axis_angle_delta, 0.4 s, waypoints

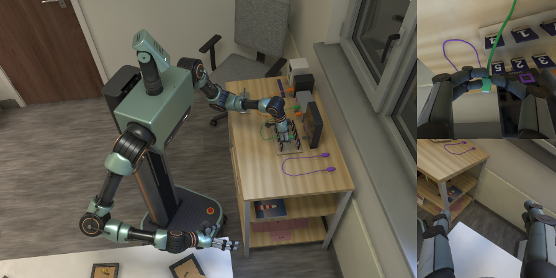R 446 -247 142, 61 62 -49, 79 -47 38, 126, tips 0 -75 146, 12 74 147, -12 74 147. L 511 363 126, 30 9 -95, -25 97 1, 8, tips 0 15 130, 12 -6 130, -12 -13 130. Base. Camera 758 -804 1558, -33 54 -77, 90 44 -8

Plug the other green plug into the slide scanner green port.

right position: 0.0 0.0 0.0; rotation: -0.75 0.61 -0.26 0.1
left position: -2.5 0.9 2.4; rotation: 0.33 -0.65 0.68 1.5; gripper: 0.0; thumb: 0.0 -2.0 -1.4; index: 0.0 1.5 -1.0; middle: 0.0 1.6 -0.9
base: 0.0 0.0 0.0
